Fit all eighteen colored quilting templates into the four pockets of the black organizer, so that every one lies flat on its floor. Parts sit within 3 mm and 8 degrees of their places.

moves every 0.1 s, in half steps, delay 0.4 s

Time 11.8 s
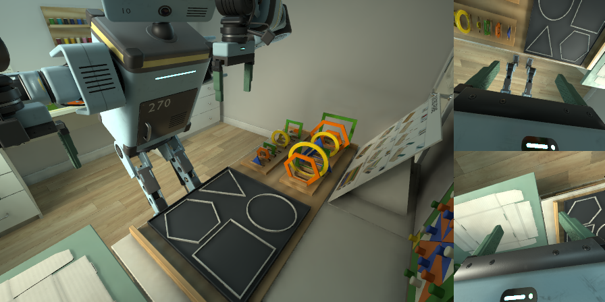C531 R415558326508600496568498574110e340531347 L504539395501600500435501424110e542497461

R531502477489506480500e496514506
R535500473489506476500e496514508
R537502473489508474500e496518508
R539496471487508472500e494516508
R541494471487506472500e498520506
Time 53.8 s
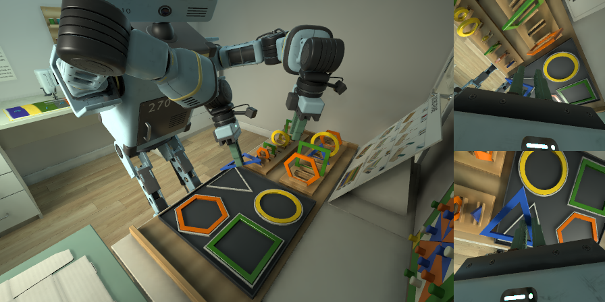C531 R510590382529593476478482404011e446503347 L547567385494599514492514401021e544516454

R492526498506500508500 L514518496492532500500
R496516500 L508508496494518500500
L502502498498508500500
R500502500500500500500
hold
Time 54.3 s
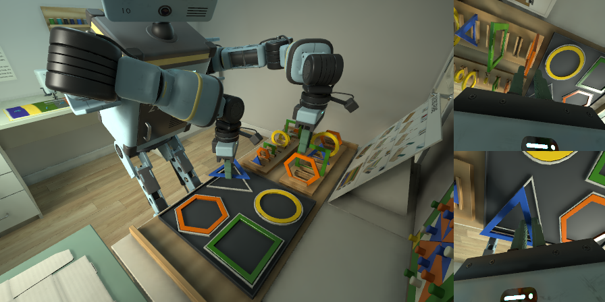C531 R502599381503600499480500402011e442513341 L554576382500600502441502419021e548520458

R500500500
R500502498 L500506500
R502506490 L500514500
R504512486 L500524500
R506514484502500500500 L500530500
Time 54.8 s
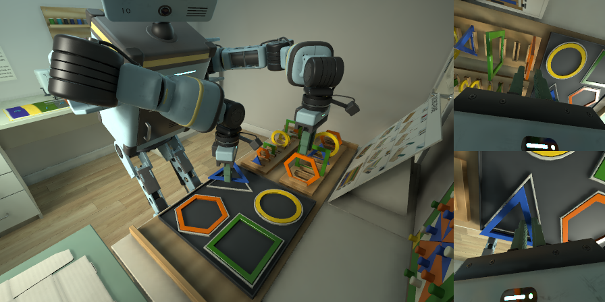C531 R501602380502600500480500402011e443515341 L555577382500600500434500425021e548521459

R504512488 L500528502
R502508494 L500522502
R500506500 L500514500500500500480
R500506502
R500506500 L500502500
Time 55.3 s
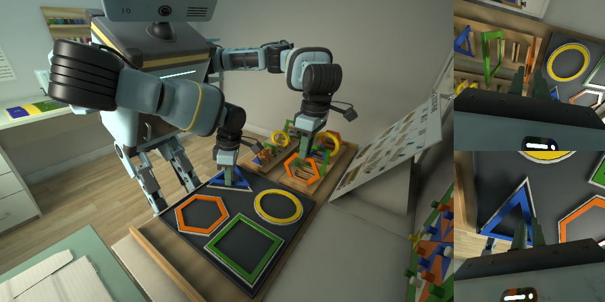C531 R502604378501600500480501402011e443516341 L555581382500600500434500425021e549524459

R500506500
R500504500
hold
hold
L500494500
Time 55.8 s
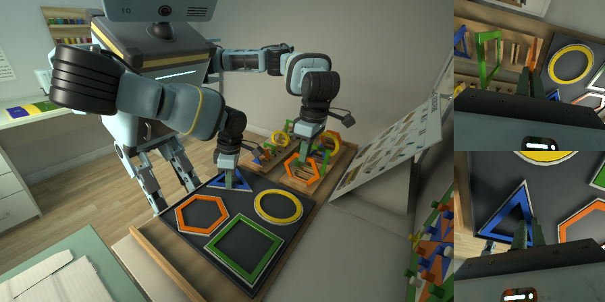C531 R502606377501600501480501402011e443518340 L555585382500600500434500425005e549526459

R500500500500500500510 L500484500500498500500
R500498500500500500508 L498468500502494500500
L492456502504488500500e492468496
L484454508508470500500
L476460511510454500500
R500492500 L470474513514442502500
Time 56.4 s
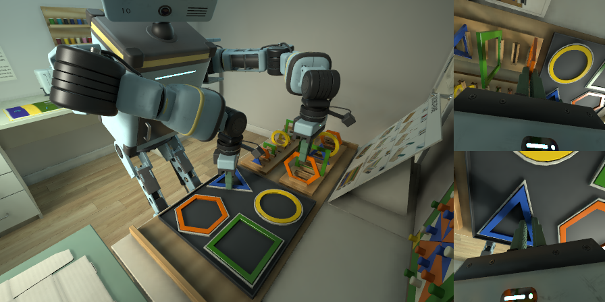C531 R502606377501600500480501402019e443518340 L555583382500600500435500424005e549525459

R502484500 L468476515516436502500
R502482500 L466480515518434503500
R502482502498500498500 L464480515518432501500e488482488
R508474508490500490500 L464480515518432501500
R514468512484500484500 L466480513516438502500
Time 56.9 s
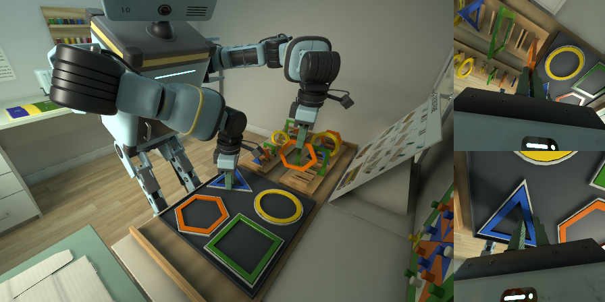C531 R502605377501600500480501402019e443517340 L550573384498600507462506408005e547518457

R510476510490500488500e498488502 L478488509510462502500
R504492504e494516492 L494496504504486500500
R500500500500500500527e492532486
R510488506490500490500e500514496 L492492502504482500500
R521470519477500473500e514480514 L476486507510456500500
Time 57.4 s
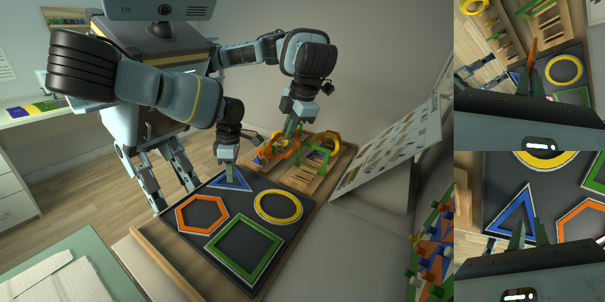C531 R504599379508599494480496402019e443512342 L541568388488597520522522405005e544515455

R529458529469500465500e527460531 L466484513514440502500
R533450529467500461500e533456539 L466480513514438502500e502482506
R533452529467500461500e539460545 L472484509512450502500e500482508
R531450529465500461500 L482488505510466500500e502494506
R529450531465500461500 L490496504506482500500e502500504
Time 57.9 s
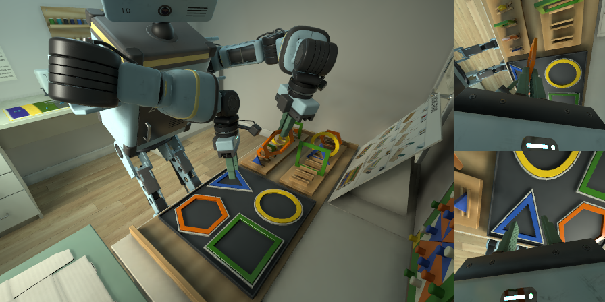C531 R507595381519597485479489403046e443514341 L537566389484596522542527413005e544514455

R531448533467500461500
R531448531467500461500 L500500500
R529446531465500461500
R529454525469500465500
R532464515475500471500e530492557
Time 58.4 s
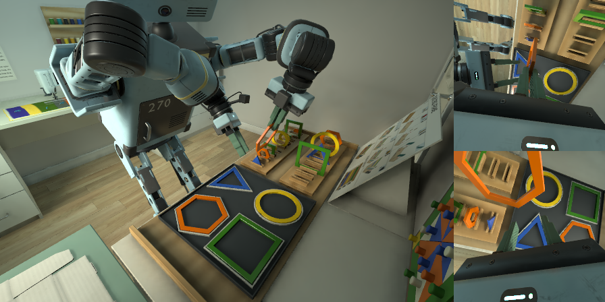C531 R515581389550575457471467410046e454503355 L531562391474594523571535439005e544512456

R530478503483500479500
R522492493490500490500
R512502492
R506502496
R502502500500500500500
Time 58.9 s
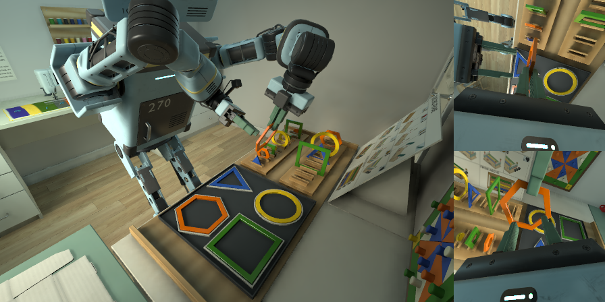C531 R523568396569540440458455421046e465500372 L531562392474594523571535439005e544512456

hold
hold
R504502496
R510506492
R516508488
